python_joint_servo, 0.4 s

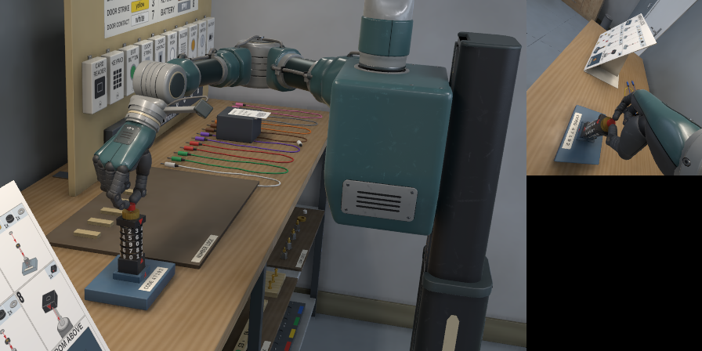R joints 88 45 -88 119 89 -53 -2, 443 16 147, 1 2 -100, 26 96 2, 2, tips 17 34 108, 19 56 109, 6 45 63, -10 43 56, -22 42 51. Torso joints 646. Base. Camera 16 1088 605, 17 -93 -32, -98 -20 6
arm.servo_j([1.528, 0.785, -1.536, 2.070, 1.552, -0.923, -0.028])
arm.gripper.move(0.002)
arm.move_thumb(0.017, 0.034, 0.108)
arm.move_index(0.019, 0.056, 0.109)
arm.move_middle(0.006, 0.045, 0.063)
arm.move_ring(-0.010, 0.043, 0.056)
arm.move_little(-0.022, 0.042, 0.051)
torso.move(0.646)
base.move(0.000, 0.000, 0.000)

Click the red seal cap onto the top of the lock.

arm.servo_j([1.509, 0.785, -1.544, 2.067, 1.532, -0.910, -0.032])
arm.gripper.move(0.000)
arm.move_thumb(0.020, 0.058, 0.089)
arm.move_index(0.024, 0.034, 0.091)
